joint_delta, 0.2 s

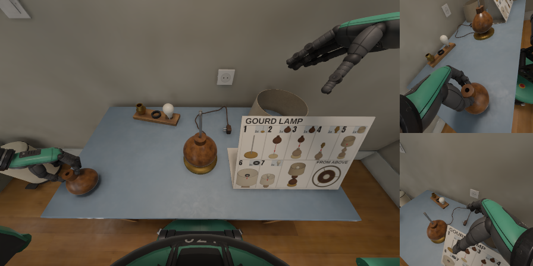R joints 88 92 -58 121 117 -62 32, 422 -240 415, -11 57 -82, 99 17 -1, 96, tips 15 -12 123, 21 106 124, 4 106 125, -13 107 122, -28 104 102. L joints 39 107 -70 99 152 -51 -82, 306 458 109, -18 -18 -97, -71 71 0, 28, tips 15 -24 124, 23 -66 125, 6 -66 125, -10 -41 59, -21 -40 53. Torso joints 242. Base. Head 0 45. Camera 135 0 566, 61 0 -79, 0 -100 0

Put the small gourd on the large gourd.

Rt500500500 L500502501501500499501485t503471491i498515495m500514494r500499498l500499498 B500500500
